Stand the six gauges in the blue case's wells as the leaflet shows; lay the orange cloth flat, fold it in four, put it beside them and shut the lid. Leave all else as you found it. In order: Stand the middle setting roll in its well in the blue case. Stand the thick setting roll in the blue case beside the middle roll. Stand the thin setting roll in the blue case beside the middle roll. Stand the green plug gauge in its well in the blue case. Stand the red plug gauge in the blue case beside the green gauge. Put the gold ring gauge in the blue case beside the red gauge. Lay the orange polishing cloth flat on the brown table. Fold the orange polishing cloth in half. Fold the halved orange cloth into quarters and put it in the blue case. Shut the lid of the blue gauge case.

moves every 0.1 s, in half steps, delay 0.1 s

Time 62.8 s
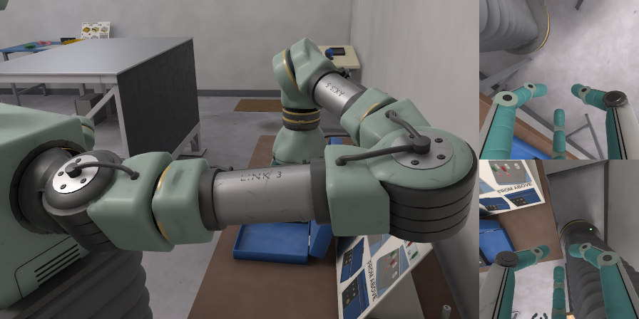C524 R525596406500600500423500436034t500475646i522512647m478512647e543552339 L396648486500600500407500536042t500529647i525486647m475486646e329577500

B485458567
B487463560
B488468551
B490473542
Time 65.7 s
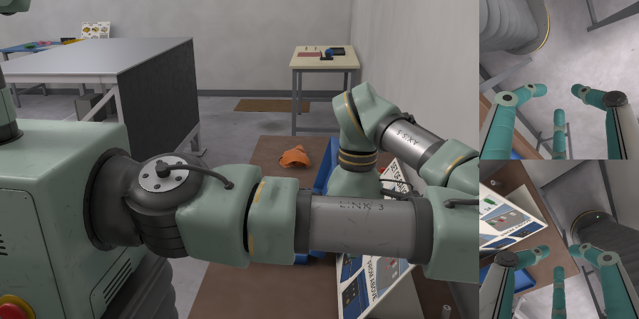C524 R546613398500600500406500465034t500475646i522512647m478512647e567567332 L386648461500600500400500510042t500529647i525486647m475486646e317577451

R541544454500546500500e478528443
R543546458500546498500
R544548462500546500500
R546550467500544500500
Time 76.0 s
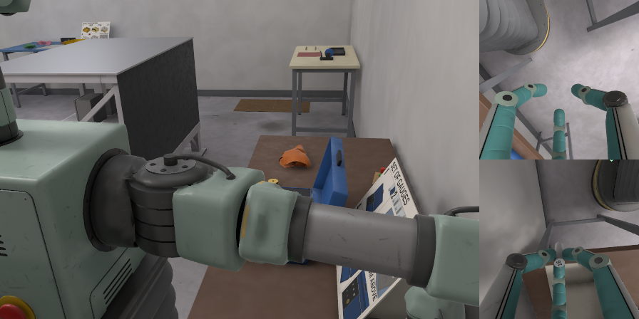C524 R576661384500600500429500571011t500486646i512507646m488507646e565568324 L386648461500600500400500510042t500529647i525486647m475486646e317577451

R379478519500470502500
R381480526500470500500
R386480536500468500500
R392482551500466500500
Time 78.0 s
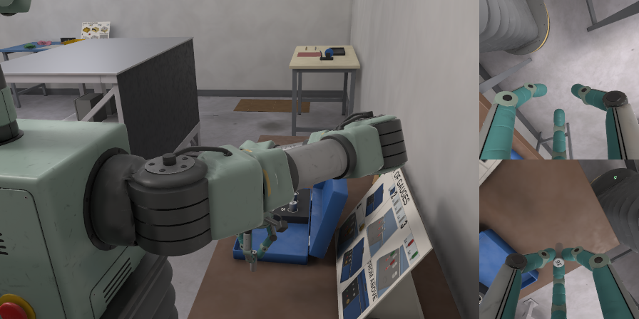C524 R502653450500600499403500476011t500486646i512506646m488506645e554570407 L385648461500600500400500510042t500529647i525486647m475486646e317577451

hold
hold
hold
hold
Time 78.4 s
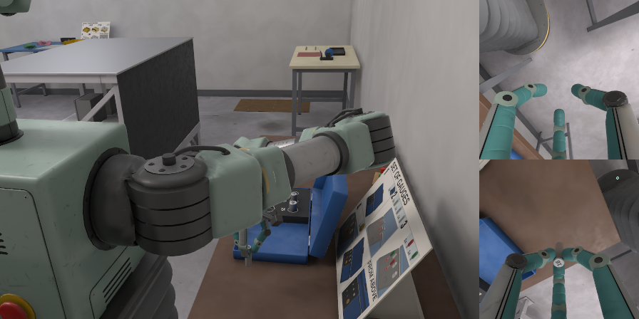C524 R500653453500600499404500472011t500486646i512506646m488506646e551569411 L385648461500600500400500510042t500529647i525486647m475486646e317577451

hold
hold
R500498498
R502498496
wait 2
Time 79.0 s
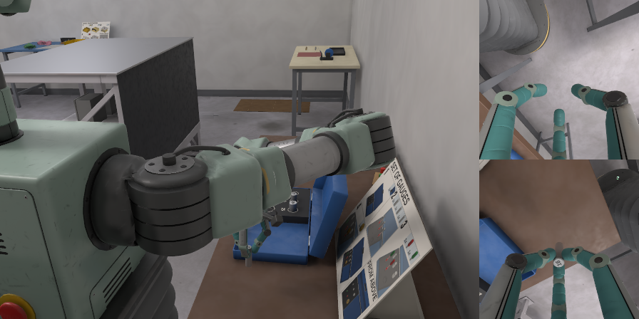C524 R500653453500600499404500472011t500486646i512506646m488506646e551569410 L385648461500600500400500510042t500529647i525486647m475486646e317577451

R500498498
hold
hold
B501501498
B503506491
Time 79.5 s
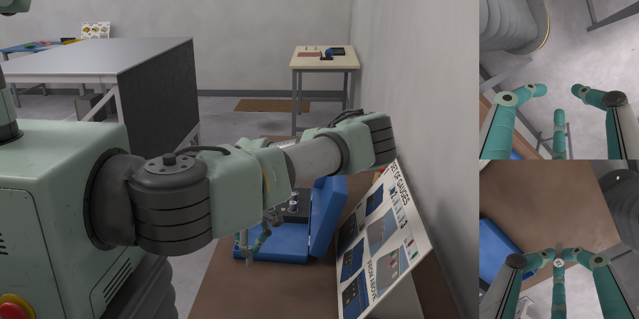C524 R501653453500600499404500472011t500486646i512506646m488506646e551569410 L385648461500600500400500510042t500529647i525486647m475486646e317577451

B505512480
B508519468
B512525458
B515531449
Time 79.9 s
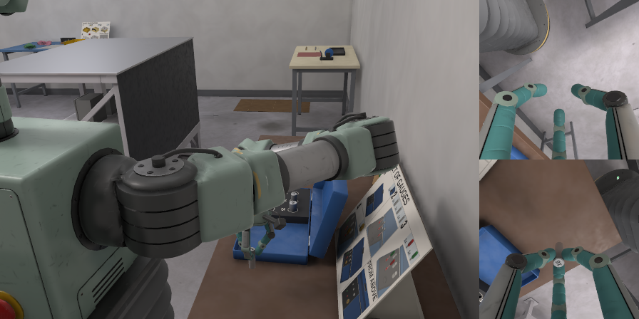C524 R502653451499600500402499479011t500486646i512506646m488506646e550570407 L388648467500600500401500516042t500529647i525486647m475486646e318577460

B518536441
B520540433
B522544426
B524546422
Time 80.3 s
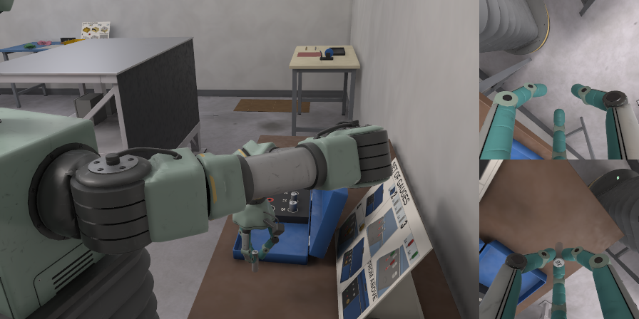C524 R505653446500600500400500499011t500486646i512506646m488506646e542570392 L396648486500600500407500536042t500529647i525486647m475486646e327577495

B525548419
B526549417
B526550416
B526549417
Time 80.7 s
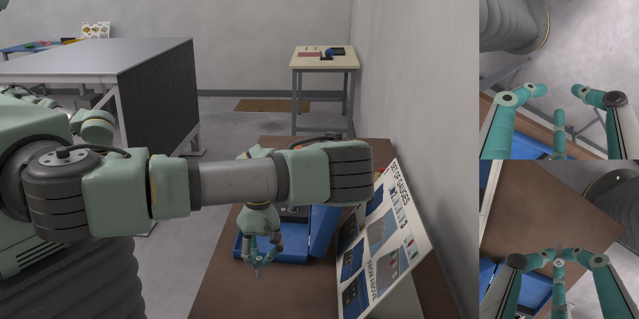C524 R507653441499600500402500520011t500486646i512506646m488506646e534570382 L408648502500600500416500555042t500529647i525486647m475486646e341577521

B525547420
B523545424
B521542430
B519538436
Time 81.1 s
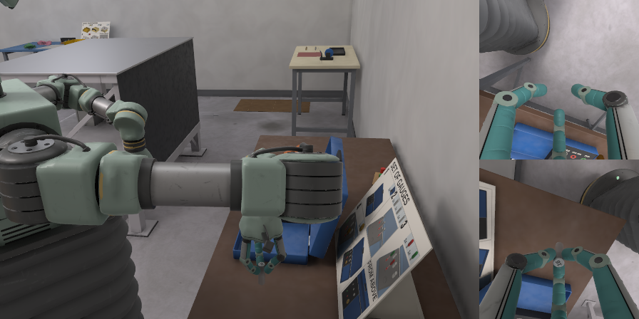C524 R507653436499600500409500541011t500486646i512506646m488506646e520570371 L426648517500600500431500572042t500529647i525486647m475486646e364577551

B517533444
B514527453
B510522464
B507516474
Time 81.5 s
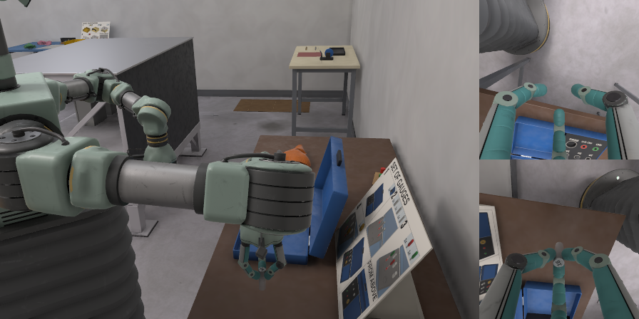C524 R508653432499600500416500555011t500486646i512506646m488506646e509569365 L439648525500600500443500582042t500529647i525486647m475486646e386577569

Rm509494495 B504509485
B502504494
B501504497
B502509495
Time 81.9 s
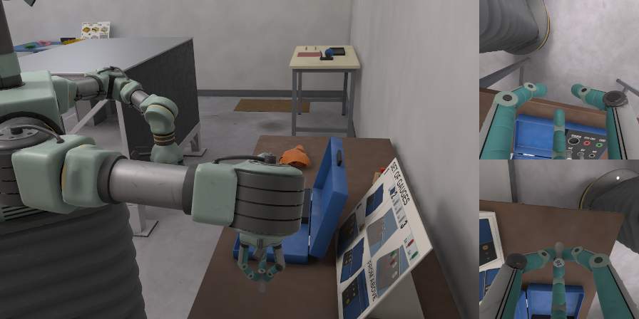C524 R507653431499600500419500558011t500486646i512506646m488506646e506569364 L443648526500600500446500584042t500529647i525486647m475486646e393577574

B504515491
B506522488
B508528485
B509533482
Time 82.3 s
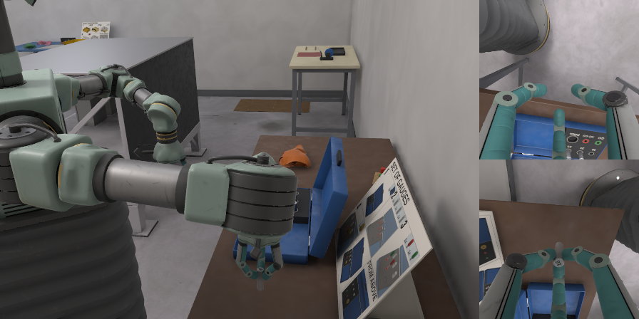C524 R506653433499600500420499560011t500486646i512506646m488506646e503569367 L444648531500600500448500586042t500529647i525486647m475486646e395577579

B511538479
B512542476
B514547473
B515551471
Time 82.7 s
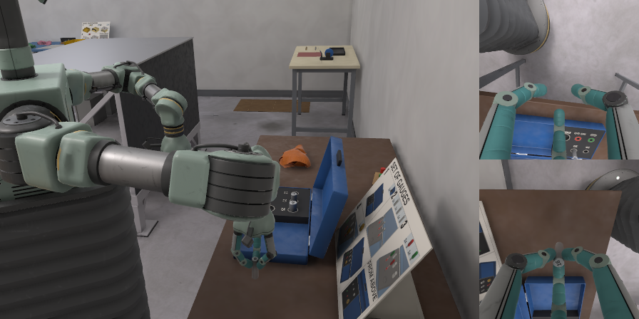C524 R504653443499600500424499565011t500486646i512506646m488506646e497570376 L448648544500600500454500589042t500529647i525486647m475486646e401577594

B517555469
B518559467
B519562465
B519565463
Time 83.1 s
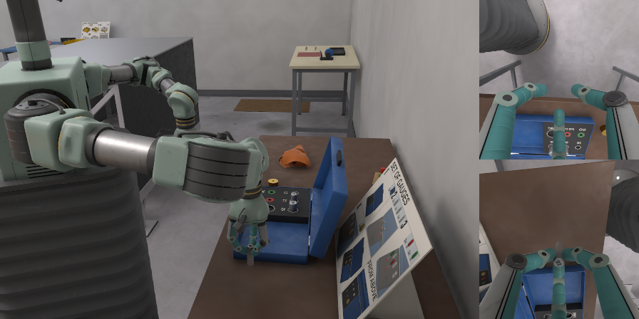C524 R501653458499600500432499573011t500486646i512506646m488506646e487570394 L456648564500600500463500593042t500529647i525486647m475486646e417577621

B520567462
B521569461
B522570460
B522571459
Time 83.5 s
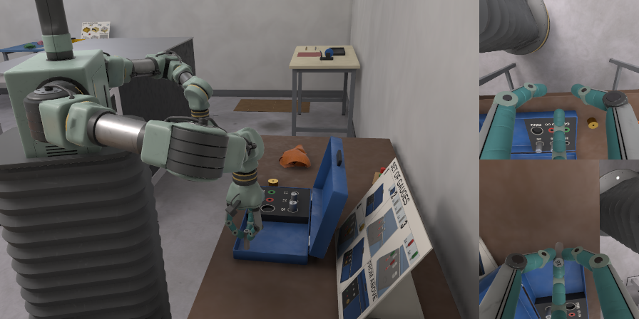C524 R500653475499600500440500580011t500486646i512506646m488506646e478570412 L467648585500600500474500597042t500529647i525486647m475486646e434577646

B522571459
B522572459
B522571459
B521570460
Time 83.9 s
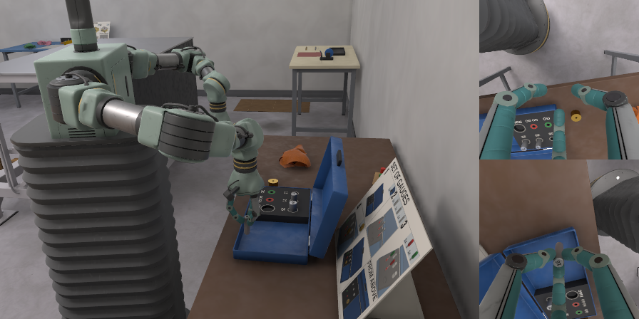C524 R500653492499600500450500587011t500486646i512506646m488506646e472570432 L481648606500600500486500599042t500529647i525486647m475486646e456577670

B521568461
B520567462
B520565463
B519562465
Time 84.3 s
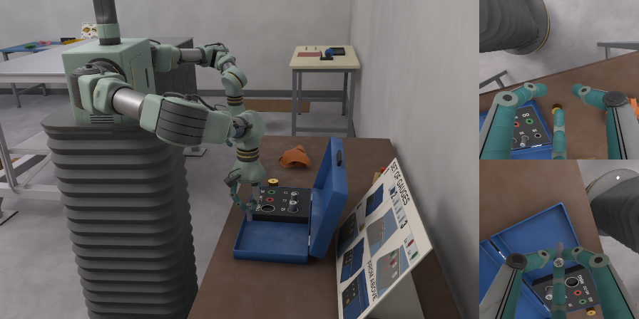C524 R503653506499600500459500591011t500486646i512506646m488506646e468570447 L495648621500600500496500600042t500529647i525486647m475486646e473577685

B518558467
B516555469
Ri492495496m510494494 B515551471
B513546473
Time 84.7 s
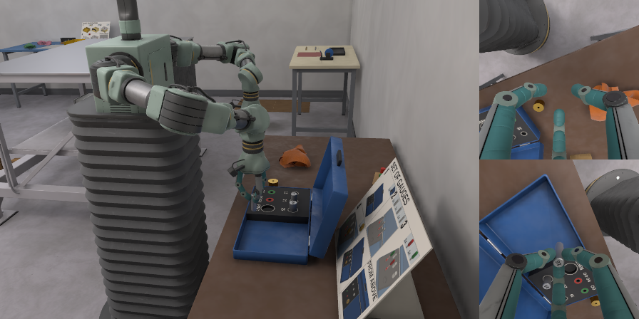C524 R507653521499600500469500595011t500486646i512506646m488506646e466569468 L511648636500600500506500600042t500529647i525486647m475486646e499577704

B512541476
B511537479
B509532482
B507527485
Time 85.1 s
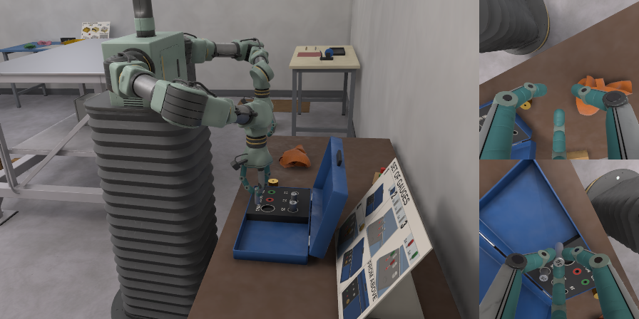C524 R509653528499600500474500597011t500486646i512506646m489506646e466569477 L520648643500600500512500599042t500529647i525486647m475486646e510577711

B506521489
B504515492
B502509495
hold
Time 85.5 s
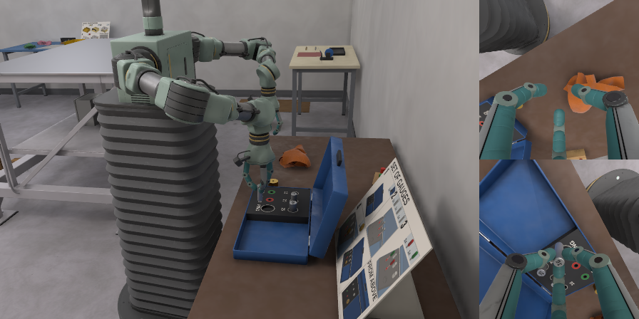C524 R511653533499600500477500597011t500486646i512506646m489506646e466569483 L526648647500600500515500599042t500529647i525486647m475486646e519577716

hold
hold
hold
hold
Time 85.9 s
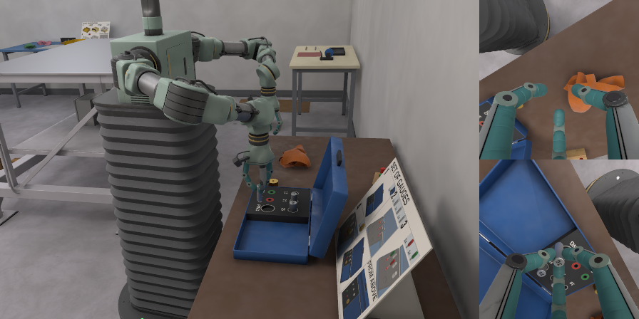C524 R511653532499600500477499597011t500486646i512506646m489506646e466569484 L525648647500600500515500599042t500529647i525486647m475486646e520577716

R502496504
R512498517500498500500
R526498535
R550498562500494500500
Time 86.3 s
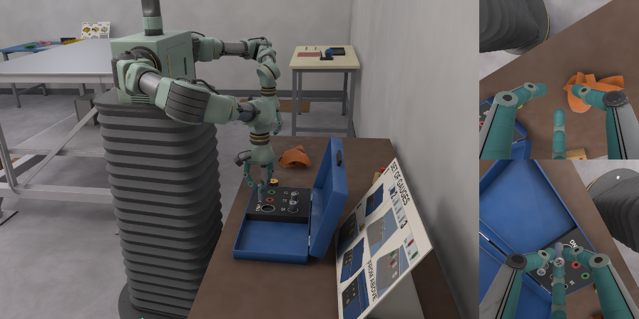C524 R513653535499600500477499597011t500486646i512506646m489506646e469570486 L525648647500600500515500599042t500529647i525486647m475486646e520577716

R568498582500494500500
R582498597500492498500
R588498604498492498500
R589498606498490498500
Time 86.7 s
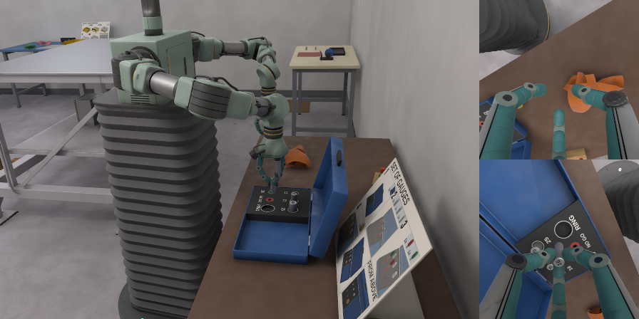C524 R524653548499600500473499596011t500486646i512506646m489506646e479571495 L526648647500600500515500599042t500529647i525486647m475486646e520577716

R586502604500492498500
R575520590500492498500
R561540573500494498500
R537552546
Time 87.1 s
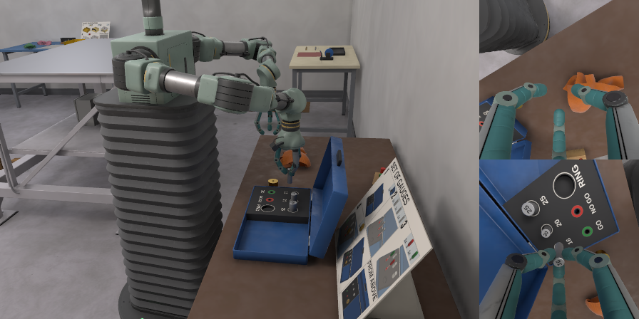C524 R539656565500600500468500595011t500486646i512506646m489506646e493574513 L526648647500600500515500599042t500529647i525486647m475486646e520577716

R518552522i491494495m509495495
R504536504
hold
hold
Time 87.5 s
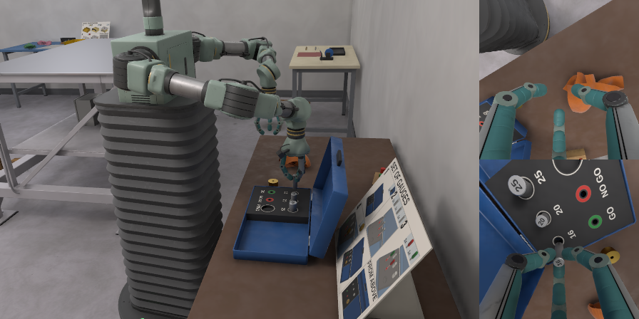C524 R543664570500600500467500594011t500486646i512506646m489506646e497580522 L526648647500600500515500599042t500529647i525486647m475486646e520577716

hold
hold
hold
hold
R496496498
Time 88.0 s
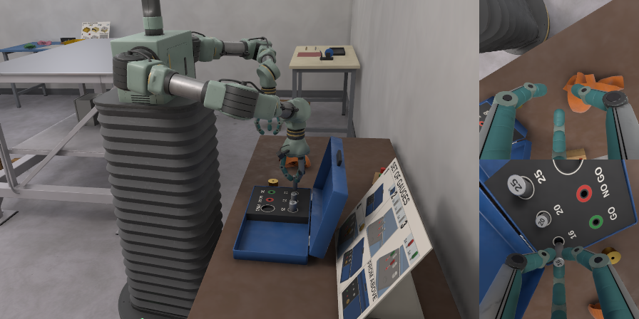C524 R543664570500600500467500594011t500486646i512506646m489506646e497581522 L526648647500600500515500599042t500529647i525486647m475486646e520577716

hold
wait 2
R498506498
R498514498
R498520498
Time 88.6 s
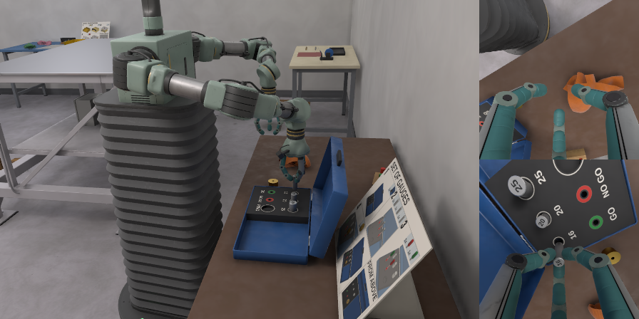C524 R543664570500600500467500594011t500486646i512506646m489506646e497581522 L526648647500600500515500599042t500529647i525486647m475486646e520577716

R496520498
R496524498
R496528500
R496530500
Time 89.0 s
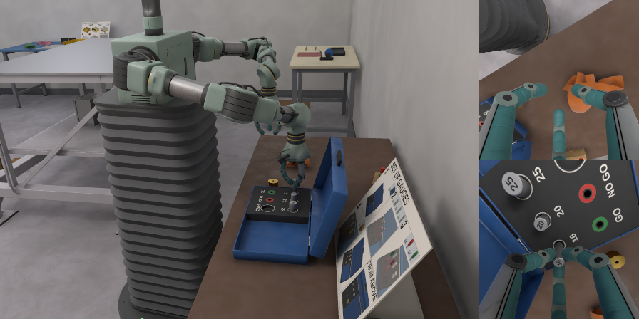C524 R543669569500600500467500594011t500486646i512506646m489506646e496584523 L526648647500600500515500599042t500529647i525486647m475486646e520577716

R498528500
R498518498500500500500
hold
hold
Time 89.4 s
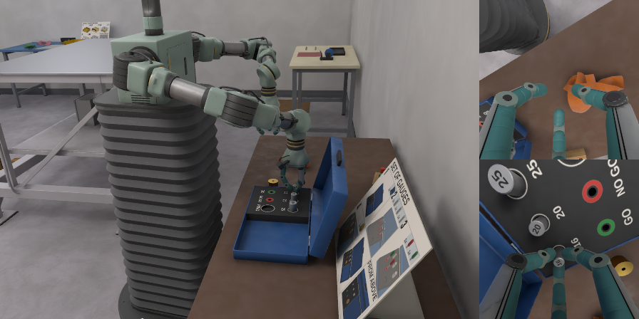C524 R543674569500600500467500594011t500486646i512506646m489506646e496587524 L526648647500600500515500599042t500529647i525486647m475486646e520577716

hold
Rt500506497i493496496m506495496 Lt500497500i497501500m503501501
Rt500502499i498499499m502498499 Lt500496499i495503498m504502499
Rt500499500i501500500m499500500 Lt500497500i498501500m502501500
Rt500498500i502501500m498501500 Lt500496499i495503498m505503498
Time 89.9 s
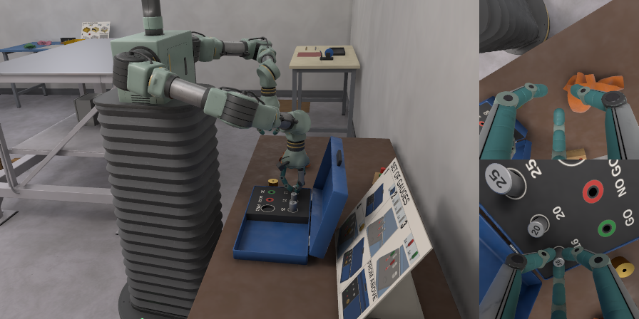C524 R543674569500600500467500594012t500485646i512506646m488506646e496588524 L526648647500600500515500599038t500527646i523486646m476486647e520577716

Rt500497500i503502500m497502500 Lt500491497i490506496m511506496
Rt500496500i504502500m497502500 Lt500498500i498501500m502501500
Rt500491500i508505500m492505500 Lt500503501i504498502m497498502
hold
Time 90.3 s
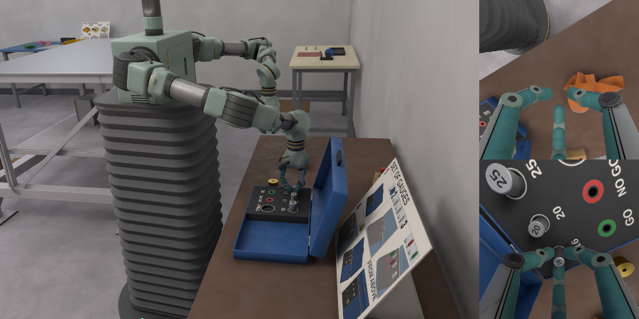C524 R543674569500600500467500594019t500482646i515508646m485508646e496588524 L526648647500600500515500599022t500520644i516491644m484491644e520577716

hold
Ri503502501m497502501
R496494500
R496478500500498500500
